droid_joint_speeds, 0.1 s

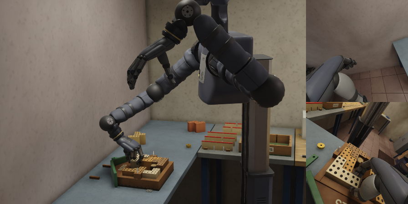R joints 46 20 -68 64 82 -99 -116, 424 -139 75, -6 -12 -99, -93 38 1, 25, tips 15 25 124, 24 66 125, 7 66 125, -10 43 56, -22 41 51. L joints -48 79 95 113 93 -99 12, 354 495 568, 0 0 -100, -100 0 0, 96, tips 15 12 123, 21 -106 124, 4 -106 125, -13 -107 122, -28 -104 102. Torso joints 919. Base. Camera 410 1638 797, -5 -97 -24, -100 6 -4

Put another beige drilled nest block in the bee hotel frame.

[-0.01, -0.03, -0.01, -0.06, -0.02, 0.03, -0.04, 0.89, 0.000, 0.000, 0.000, 0.000, 0.000, 0.000, 0.000, 0.000, 0.000, 0.000, 0.000, 0.000, 0.000, 0.000, 0.000, 0.00, 0.01, 0.00, 0.01, 0.00, 0.00, 0.01, 0.00, 0.000, 0.000, 0.000, 0.000, 0.000, 0.000, 0.000, 0.000, 0.000, 0.000, 0.000, 0.000, 0.000, 0.000, 0.000, 0.000, 0.000, 0.000, 0.00]
